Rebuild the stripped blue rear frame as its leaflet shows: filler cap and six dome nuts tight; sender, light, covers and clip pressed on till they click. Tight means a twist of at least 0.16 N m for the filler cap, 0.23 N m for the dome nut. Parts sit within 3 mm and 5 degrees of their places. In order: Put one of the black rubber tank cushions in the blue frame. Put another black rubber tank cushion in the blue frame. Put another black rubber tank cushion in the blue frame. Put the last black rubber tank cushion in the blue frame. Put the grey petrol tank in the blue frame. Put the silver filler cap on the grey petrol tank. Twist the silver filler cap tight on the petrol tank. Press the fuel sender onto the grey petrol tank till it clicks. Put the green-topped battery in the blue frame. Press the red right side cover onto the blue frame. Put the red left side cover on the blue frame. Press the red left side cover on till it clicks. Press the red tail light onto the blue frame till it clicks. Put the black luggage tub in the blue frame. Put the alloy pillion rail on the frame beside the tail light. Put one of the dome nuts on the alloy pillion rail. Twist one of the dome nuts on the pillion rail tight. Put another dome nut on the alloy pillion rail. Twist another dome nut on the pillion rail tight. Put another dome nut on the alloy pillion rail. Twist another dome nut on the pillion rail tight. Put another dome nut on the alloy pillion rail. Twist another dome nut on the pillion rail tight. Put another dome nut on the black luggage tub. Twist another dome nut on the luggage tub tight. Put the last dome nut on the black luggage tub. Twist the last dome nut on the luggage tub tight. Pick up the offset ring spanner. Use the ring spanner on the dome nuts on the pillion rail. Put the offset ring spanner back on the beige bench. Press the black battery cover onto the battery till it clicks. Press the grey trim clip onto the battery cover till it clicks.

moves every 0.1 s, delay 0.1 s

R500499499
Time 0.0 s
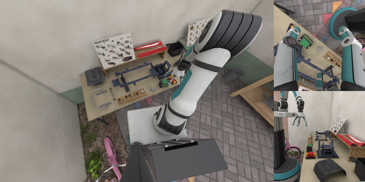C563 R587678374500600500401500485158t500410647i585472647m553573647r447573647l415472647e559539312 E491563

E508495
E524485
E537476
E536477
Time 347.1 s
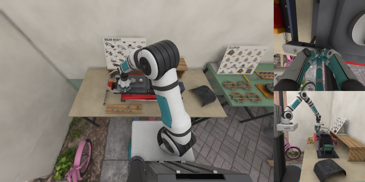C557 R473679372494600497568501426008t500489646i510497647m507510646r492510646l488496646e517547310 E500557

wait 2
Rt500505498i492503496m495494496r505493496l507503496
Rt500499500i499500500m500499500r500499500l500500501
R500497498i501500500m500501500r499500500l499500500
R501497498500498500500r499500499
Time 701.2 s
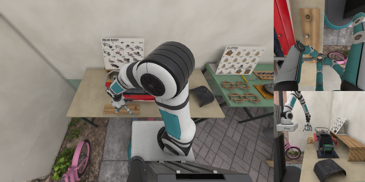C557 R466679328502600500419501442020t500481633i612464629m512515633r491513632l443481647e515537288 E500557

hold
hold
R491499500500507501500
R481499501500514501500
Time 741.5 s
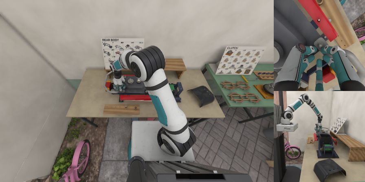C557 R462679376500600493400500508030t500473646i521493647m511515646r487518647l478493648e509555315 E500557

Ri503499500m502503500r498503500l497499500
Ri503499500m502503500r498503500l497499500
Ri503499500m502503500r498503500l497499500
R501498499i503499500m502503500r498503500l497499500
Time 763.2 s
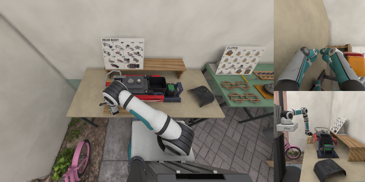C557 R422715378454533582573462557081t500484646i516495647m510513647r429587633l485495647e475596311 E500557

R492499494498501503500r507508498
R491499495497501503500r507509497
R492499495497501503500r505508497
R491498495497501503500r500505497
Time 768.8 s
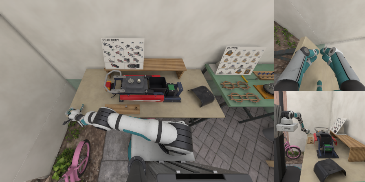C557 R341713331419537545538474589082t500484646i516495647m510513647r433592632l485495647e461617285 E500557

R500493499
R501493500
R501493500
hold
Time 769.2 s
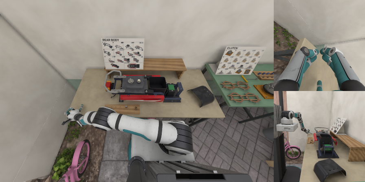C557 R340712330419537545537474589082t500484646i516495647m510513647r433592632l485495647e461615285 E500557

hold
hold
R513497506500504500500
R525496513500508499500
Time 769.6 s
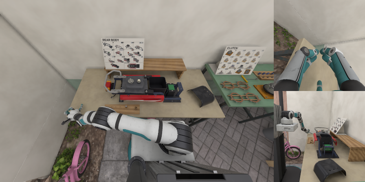C557 R340711331419537545537474589082t500484646i516495647m510513647r433592632l485495647e461614285 E500557

R533496518499511499500
R536496520499513499500
R538496520500514500500
R539496520500514500500
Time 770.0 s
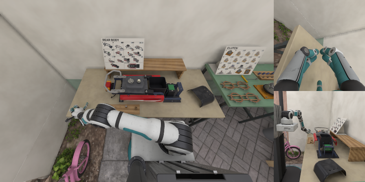C557 R353710338426538556550475583082t500484646i516495647m510513647r433592632l485495647e462606286 E500557

R541498519500513500500
R542498519501512500500
R545500519501511500500
R546501518500510500500
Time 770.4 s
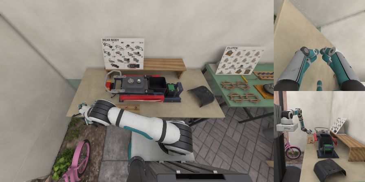C557 R370709346438538568564475573082t500484646i516495647m510513647r433592632l485495647e463599288 E500557

R547501517500510500500
R546502517500510500500
R543502517501508500500
R539503517501506500500
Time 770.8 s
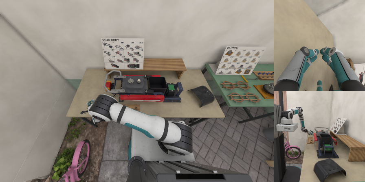C557 R392710355449538577574475562082t500484646i516495647m510513647r433592632l485495647e466594292 E500557

R535503517502504500500
R532504516
R529505516501501499500
R526504517501501499500
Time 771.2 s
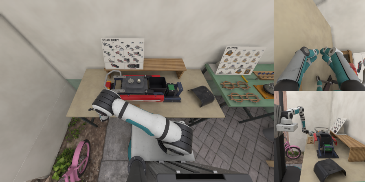C557 R405712361452537580577473558082t500484646i516495647m510513647r433592632l485495647e468593297 E500557

R522503517502502500500
R519503517
R516503516502501500500
R515503517502501500500
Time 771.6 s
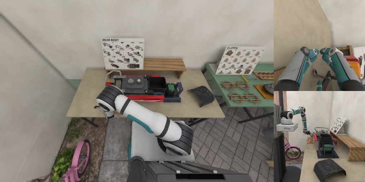C557 R416714369454535582578472556082t500484646i516495647m510513647r433592632l485495647e472594305 E500557

R513503516502502501500
R512502515502502501500
R510501514502501501500
R507501513502501501500
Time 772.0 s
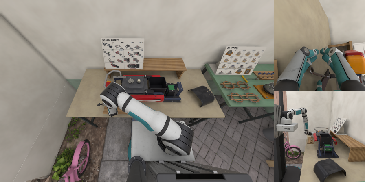C557 R420715376456533583579471554082t500484646i516495647m510513647r433592632l485495647e473596308 E500557

R506501511502502501500
R504500509502502500500
R503499505
hold
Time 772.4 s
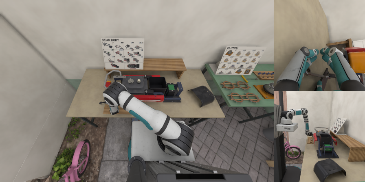C557 R423716381457531585581470551082t500484646i516495647m510513647r433592632l485495647e474599311 E500557

Rl499501500
Rl498501500
hold
Rl497500500
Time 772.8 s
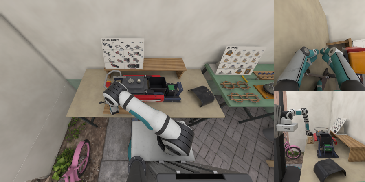C557 R423716381458530585581470551082t500484646i516495647m510513647r433592632l485495647e474599311 E500557

R500499499
R499499499499498500500l497499501
R497499499498496500500l497498502
R495499498498494500500l497497502
R494500497498494500500l499496502
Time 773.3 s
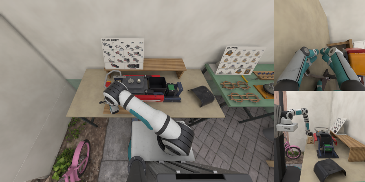C557 R421716381454532583579471555082t500484646i516495647m510513647r433592632l483495647e475598312 E500557

R494499497498494500500l501497501
R492499496499493500500l503499500
R491499496499493501500l503502498
R490499497499495501500
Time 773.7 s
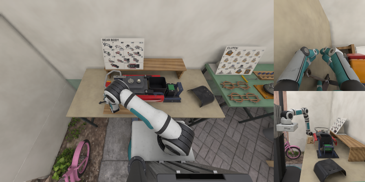C557 R418716380448534578574472562082t500484646i516495647m510513647r433593631l483492648e476597313 E500557

R488499498499496500500l500502499
R486499498499496500500r499499501
R485498498499497501500r499498501
R485498499498498501500r499497502
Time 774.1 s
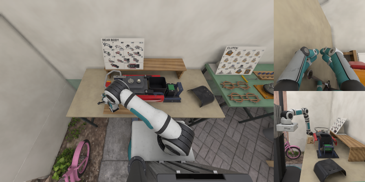C557 R413716379443535574569473567082t500484646i516495647m510513647r433593631l485495647e476598313 E500557

R485497500498499501500r499497502
R485496501498499502500r500496502
R484496501497500503500
R485496502497500503500r501497501
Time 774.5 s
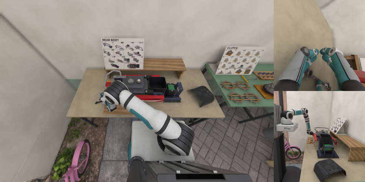C557 R405715380441536572569476569081t500484646i516495647m510513647r433591633l485495647e475599312 E500557

R486496502497500502500r500499500
R488497502r500501499
R493497501499500501500r499503498
Rr499504498
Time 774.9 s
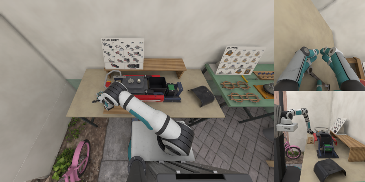C557 R399715381440537571569480569081t500484646i516495647m510513647r433591632l485495647e474599311 E500557

hold
Rr500501500
Rr500498501
hold
R501499500r500498501
R504499501
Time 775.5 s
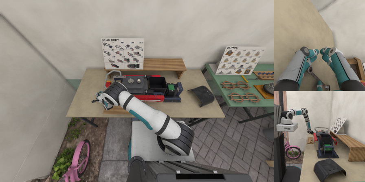C557 R399714381440537571569480569082t500484646i516495647m510513647r432593631l485495647e474599311 E500557

R507500502501499499500r501499501
R509500503501498499500
R508500504501497499500
R504500503501497500500
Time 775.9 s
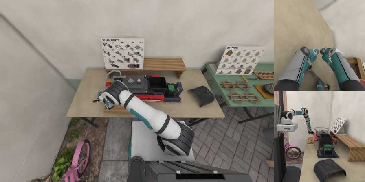C557 R402715382439538570567479571082t500484646i516495647m510513647r433592632l485495647e476599313 E500557

R498500502500498500500l500501500
R492499501
R488498500499499501500r499500500
R485497499
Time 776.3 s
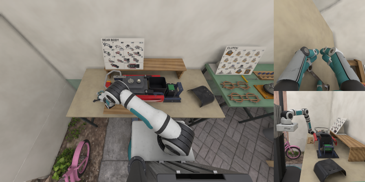C557 R400715383438538568566479572082t500484646i516495647m510513647r433593632l485495647e476600314 E500557

R484497499499500502500r499499500
R482497499499500502500r499498501
R481497499499500502500r500497501
R480497498r501496502
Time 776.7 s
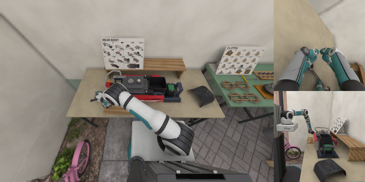C557 R392714383437537568566481572083t500484646i516495647m510513647r432593631l485495647e474602312 E500557

R480497497499499501500r502496502
R479497496498499501500r502498502
R479497496498499502500r501500501
R479497496499499502500r500503499
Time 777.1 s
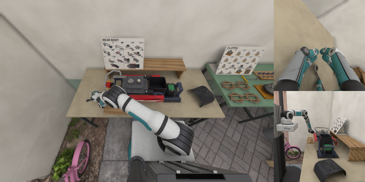C557 R382714382435538566566484573080t500484646i516495647m510513647r434590633l485495647e472606310 E500557

R479497496r499504498
R478496496499498501500r498503498
R479497495499498501500r499500500
R480498495499498501500r500497502
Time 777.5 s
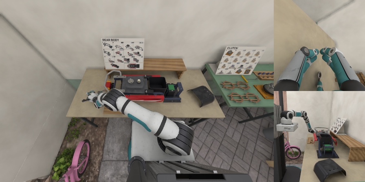C557 R373713381434538565565485575083t500484646i516495647m510513647r432595630l485495647e471609308 E500557

R479498494500498501500r501498501
R479498493500498501500r501498501
R479498493500497501500
R481497494
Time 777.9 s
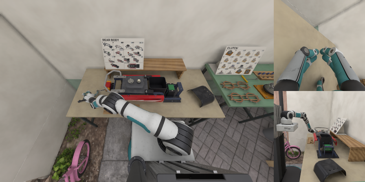C557 R363713378431537562563487577081t500484646i516495647m510513647r433592632l485495647e469616305 E500557

R483496494500498500500
R489494493499498500500r500501500
R496491494
R501489495
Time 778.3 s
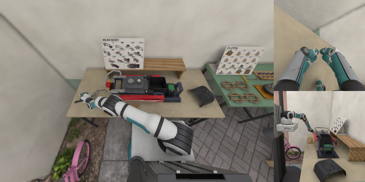C557 R358712376430538561561487578082t500484646i516495647m510513647r433592632l485495647e468619304 E500557

R504489496
R504493497
hold
hold
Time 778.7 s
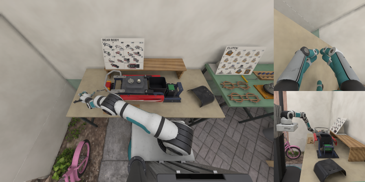C557 R358709375430538561561487578082t500484646i516495647m510513647r433593632l485495647e468614304 E500557

hold
R502498499
hold
R503498499 B500502500
R504499499 B500503500
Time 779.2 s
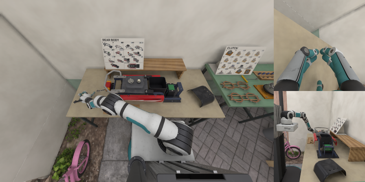C557 R358709375430538561561487578082t500484646i516495647m510513647r433593632l485495647e468614304 E500557

R504499499 B500503500
R505499499 B501504500
R506497499 B501505500
R506498499 B501506500
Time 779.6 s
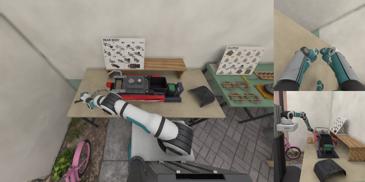C557 R360709375430538561561487578082t500484646i516495647m510513647r433593632l485495647e468613304 E500557

R507499498 B500506500
R508498498 B501507500
R509499498 B501508500
R510498499 B501509500
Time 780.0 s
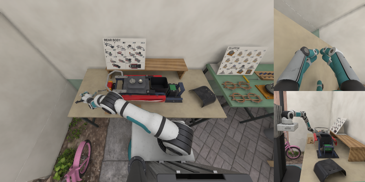C557 R363709375430538561561487578082t500484646i516495647m510513647r433593632l485495647e469610304 E500557

R510499498 B501509500
R510498498 B501510500
R512499498 B501511500
R512498498 B501511499
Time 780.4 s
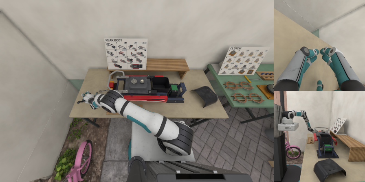C557 R367709374430538561561487578082t500484646i516495647m510513647r433593632l485495647e469607305 E500557

R512498498 B501512499
R514499498 B501513500
R514499498 B502513500
R514498498 B502513500
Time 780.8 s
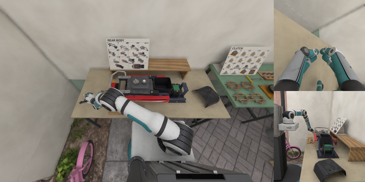C557 R372709373430538560561487578082t500484646i516495647m510513647r433593632l485495647e471604305 E500557

R515498498 B502514500
R515499497 B501515500
R515499497 B501515500
R516499497 B502516500
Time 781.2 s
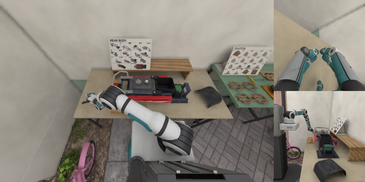C557 R378709373430538561561487578082t500484646i516495647m510513647r433593632l485495647e472600306 E500557

R516498498 B502516500
R516499498 B502516499
R517499497 B502516499
R518499497 B502517500
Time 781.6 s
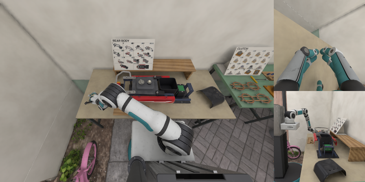C557 R384709372430538561561487578082t500484646i516495647m510513647r433593632l485495647e473597307 E500557

R517498498 B501518500
R517499497 B501518500
R517499497 B502517500
R518499497 B502517500
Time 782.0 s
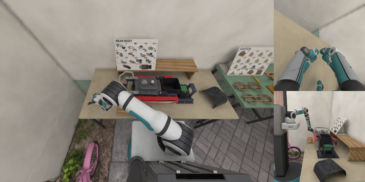C557 R392709371430538560561487578082t500484646i516495647m510513647r433593632l485495647e475594308 E500557

R519498498 B502518499
R518499497 B502518499
R517499497 B502518500
R518499497 B502517500
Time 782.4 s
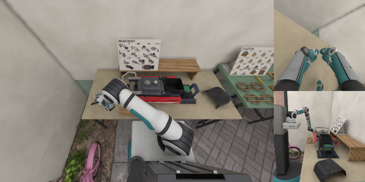C557 R399709370430538560561487578082t500484646i516495647m510513647r433593632l485495647e477591310 E500557

R518498498 B502517500
R518498498 B502518500
R518499498 B502518500
R517500497 B502517500
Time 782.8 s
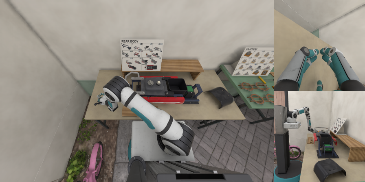C557 R406709369430538561561487578082t500484646i516495647m510513647r433593632l485495647e478589311 E500557

R517499497 B502517499
R517498497 B502517499
R517498498 B502516500
R517499497 B501516500
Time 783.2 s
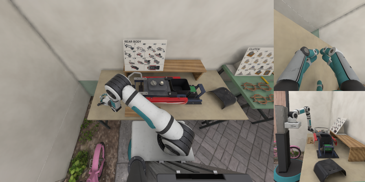C557 R413709368430538561561487578082t500484646i516495647m510513647r433593632l485495647e480587313 E500557

R516499497 B501516500
R515499497 B502516500
R515499498 B502515500
R515499498 B502514500
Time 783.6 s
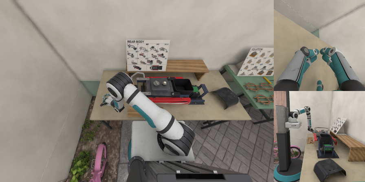C557 R420709367430538561561487578082t500484646i516495647m510513647r433593632l485495647e482586315 E500557

R515498498 B501514500
R514498498 B501514500
R513499498 B501513499
R512499497 B502512499
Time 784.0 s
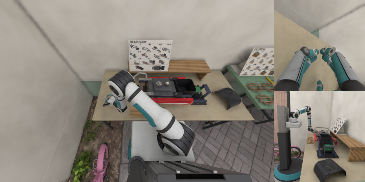C557 R425709366430538561561487578082t500484646i516495647m510513647r433593632l485495647e484585316 E500557

R512499498 B502512500
R512499498 B501511500
R511499498 B501510500
R511499498 B501510500
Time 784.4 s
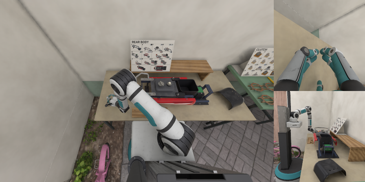C557 R431709366430538561561487578082t500484646i516495647m510513647r433593632l485495647e485584318 E500557

R510499498 B501509500
R508499498 B501508500
R508499498 B501508500
R508499499 B501507500
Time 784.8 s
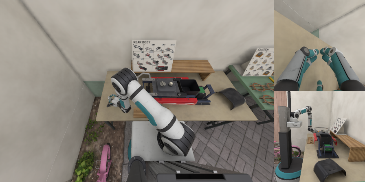C557 R434709365430538561561487578082t500484646i516495647m510513647r433593632l485495647e487584319 E500557

R507499499 B500506500
R506498499 B500505500
R505498498 B500505500
R504499499 B501504500
